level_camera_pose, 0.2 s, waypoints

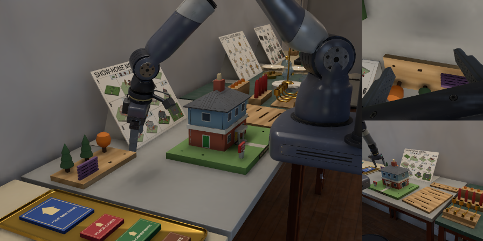R -134 391 1075, -16 97 18, -8 17 -98, 95. Base. Camera 509, 0 30 95, 100 1 0
R467598519484597518492517402095 B500500500

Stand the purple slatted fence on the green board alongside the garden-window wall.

R454598516479596516473510404095
